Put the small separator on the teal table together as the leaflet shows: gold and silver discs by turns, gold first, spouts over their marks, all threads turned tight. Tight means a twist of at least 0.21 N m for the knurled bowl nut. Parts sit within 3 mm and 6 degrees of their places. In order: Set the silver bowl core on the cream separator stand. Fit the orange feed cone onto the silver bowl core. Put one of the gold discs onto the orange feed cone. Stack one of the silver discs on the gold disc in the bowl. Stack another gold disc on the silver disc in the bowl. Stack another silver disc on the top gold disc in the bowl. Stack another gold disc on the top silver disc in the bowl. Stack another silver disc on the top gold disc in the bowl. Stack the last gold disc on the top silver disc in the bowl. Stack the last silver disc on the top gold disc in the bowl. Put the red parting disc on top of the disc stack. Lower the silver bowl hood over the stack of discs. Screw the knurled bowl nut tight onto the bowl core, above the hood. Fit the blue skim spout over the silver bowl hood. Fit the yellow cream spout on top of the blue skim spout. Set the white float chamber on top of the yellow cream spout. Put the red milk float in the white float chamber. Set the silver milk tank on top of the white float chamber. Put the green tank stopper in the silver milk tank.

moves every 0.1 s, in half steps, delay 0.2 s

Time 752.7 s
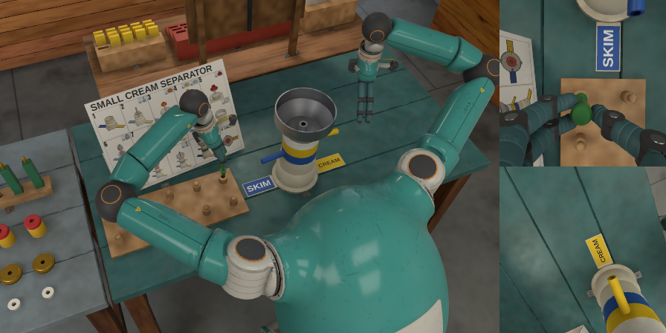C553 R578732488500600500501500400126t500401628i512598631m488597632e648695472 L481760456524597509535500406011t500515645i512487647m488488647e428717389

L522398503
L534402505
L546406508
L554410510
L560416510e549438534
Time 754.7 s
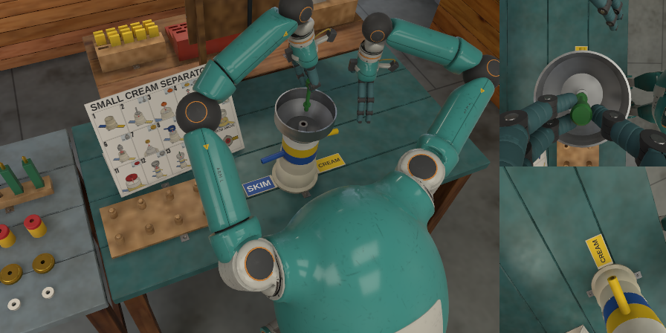C553 R579732488500600500501500400126t500401628i512598631m488597632e648696472 L537700465524597509535500406011t500515645i512486647m488488647e473676415

hold
L500500500
L500502500
L500514498498500502500
L502524496498500504500
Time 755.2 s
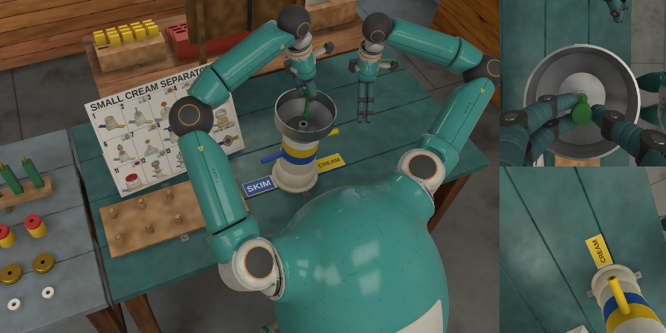C553 R579732488500600500501500400126t500401628i512598631m488597632e648696472 L537706465524597509535500406011t500515645i512486647m488488647e470679415

L502528498
L500524500500500502500
L498522500
L500520500
L500512500
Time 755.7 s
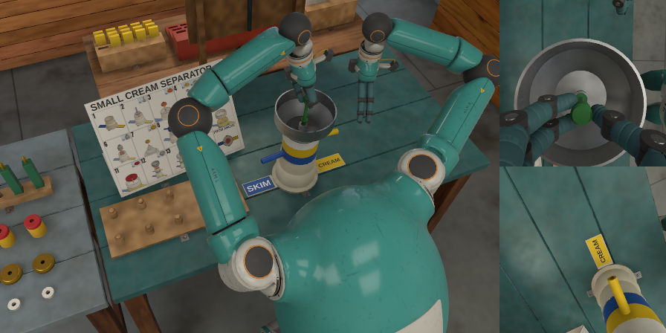C553 R579732488500600500501500400126t500401628i512598631m488597632e648696472 L537712464522597508535500406011t500515645i512486647m488488646e469681416

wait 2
Lt500493497i500505498m500505498
L500498500t500498499i500502499m500502499
Lt500501500i500499500m500499500
L500494500t500502500i500498500m500498500
L500484500t500503500i500497500m500497500
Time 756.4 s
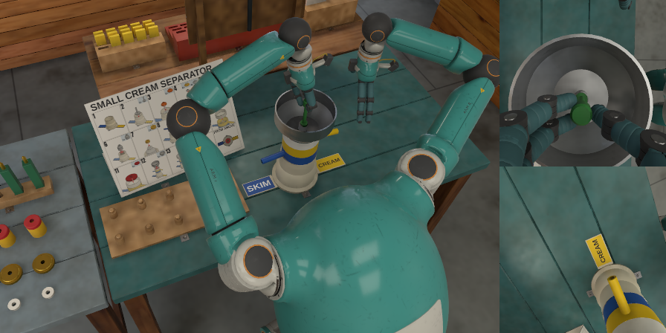C553 R579732488500600500501500400126t500401628i512598631m488597632e648696472 L537715464522597508535500406011t500515645i512486647m488488647e468682416

L500470500t500504500i500496500m500496500
L500454500t500511500i500488500m500487500
L500446500t500515500i500484500m500482500
L500464500
hold
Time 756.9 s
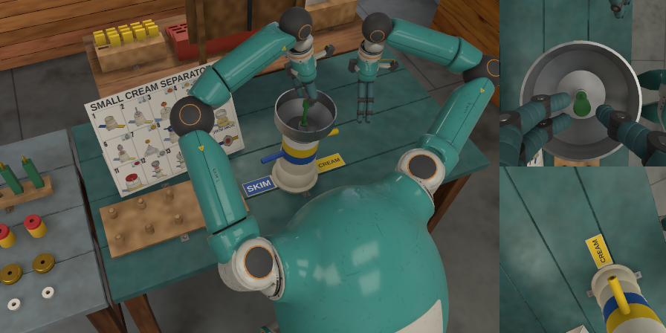C553 R579732488500600500501500400126t500401628i512598631m488597632e648696472 L537707464522597508535500406029t500524646i512478647m488479647e470679416

L500500500m500497500
Lt500501500
L494502496
L461506477498500504500
L423512457498500508500e433500464
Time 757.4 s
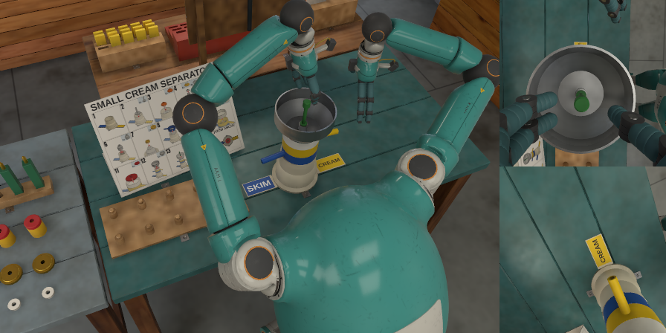C553 R579732488500600500501500400126t500401628i512598631m488597632e648696472 L537704464522597508535500406049t500534646i512467647m488467647e472677415

L406516449498500510500
L404516447496500510500
L406516447494500510500
L406516447496500510500e434510444
L406516447496500512500e438510440
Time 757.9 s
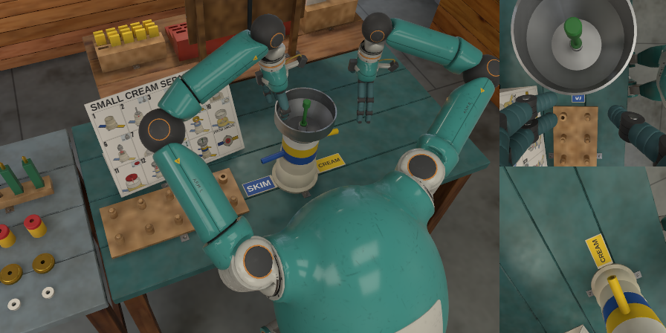C553 R578732488500600500501500400126t500401628i512598631m488597632e648695472 L516707452515599506535500406049t500534646i512467647m488467647e456679406

L406516447496500512500e444502430
L406516447496500510500e449498422
L408514447496500510500e455504424
L406516447496500512500
L412514449496500510500e464514431
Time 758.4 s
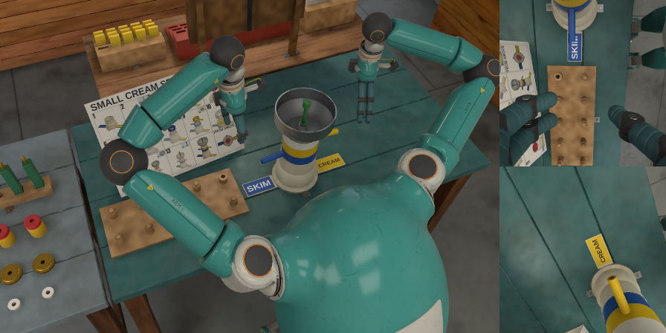C553 R579732488500600500501500400126t500401628i512598631m488597632e648695472 L492711438507600503535501407049t500534646i512467647m488467647e439681388

L447508470496500506500e482504455
Le496498486
L500500500
hold
L500500500
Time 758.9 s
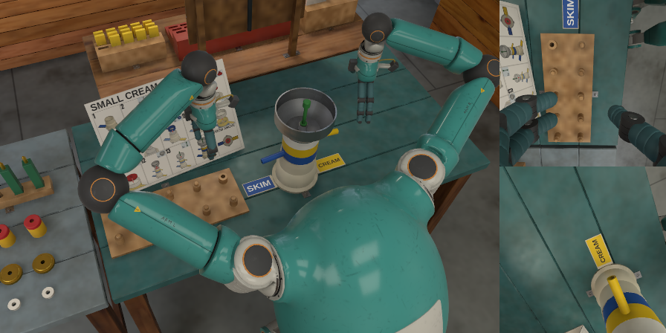C553 R579732488500600500501500400126t500401628i512598631m488597632e648695472 L475714428500600500535500407049t500534646i512467647m488467647e432683373

hold
hold
hold
hold
hold
